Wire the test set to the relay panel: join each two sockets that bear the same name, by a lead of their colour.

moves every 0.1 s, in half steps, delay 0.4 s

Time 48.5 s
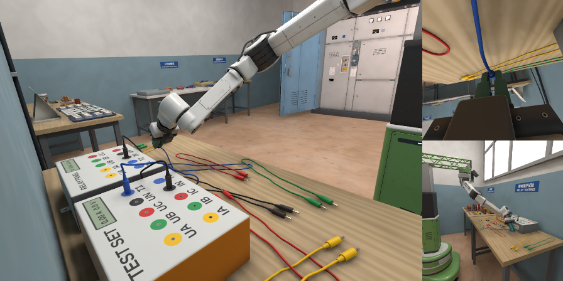C518 R443567459455571554420496440011e542492448

R581412452447528488500
R577418438447528488500
R569424420446526490500e538488524
R556430403446526490500e525498513
R529444387446526490500e501510498
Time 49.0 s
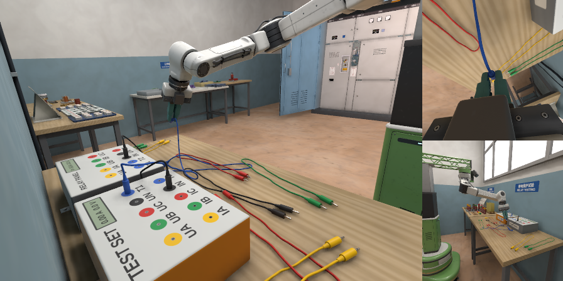C518 R462542453470592525409480465011e557477468

R501458377446526490500e475524481
R472474376446526490500e459536466
R449488380446526490500e450540457
R433506389446526490500e447548447
R424522397448526492500e450554442
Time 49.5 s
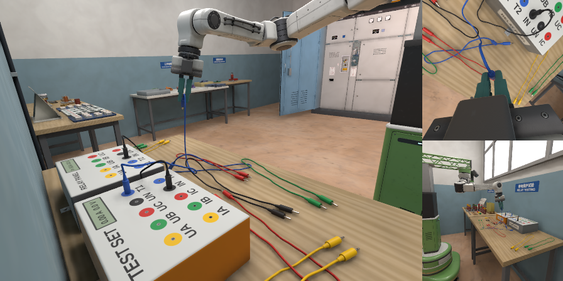C518 R475524428480597486402480498011e565476473

R424544409453524494500e456556438
R428566422463518496500
R443586444480512497500
R460598463492506499500
R477588481
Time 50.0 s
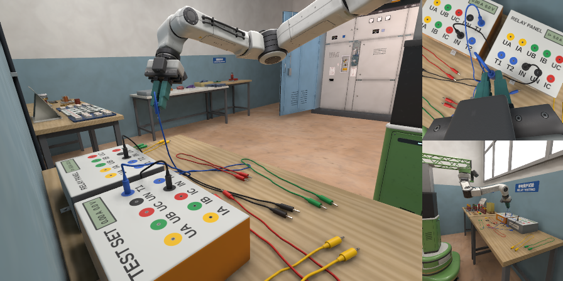C518 R459525399481582447404495527011e552486461

R490568492e495522477
R498538499e500508494
hold
hold
hold
